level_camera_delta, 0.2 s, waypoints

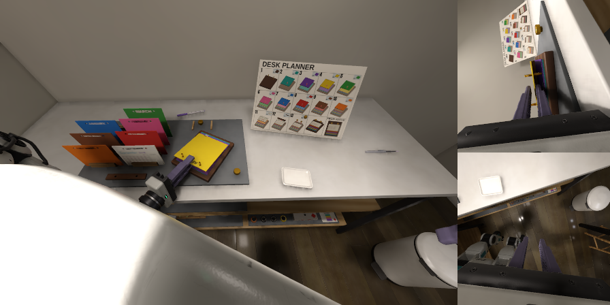R 406 311 50, 0 100 0, 91 0 -41, 30. L -141 477 340, 48 8 87, -4 100 -6, 13. Base. Head 24 52. Camera 1342, 0 78 62, 100 0 0

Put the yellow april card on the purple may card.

L499499498500500500499 B500500500
